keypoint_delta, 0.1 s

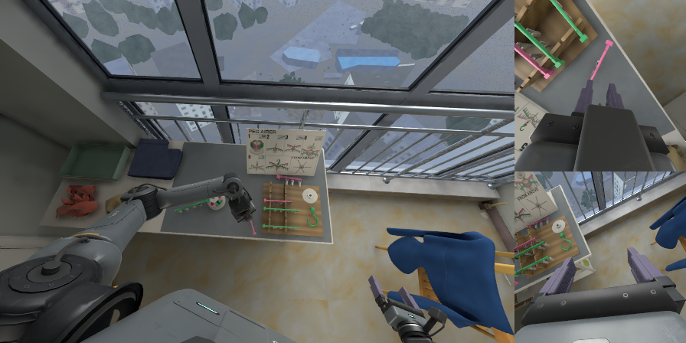R 451 700 -135, 21 73 64, 94 3 -35, 94. L -52 842 122, 7 99 -10, -81 0 -58, 28. Base. Head 22 67. Camera 1007, 0 92 39, 100 0 0

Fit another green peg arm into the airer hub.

R500500500 L518502497516499488507499499 B500500500
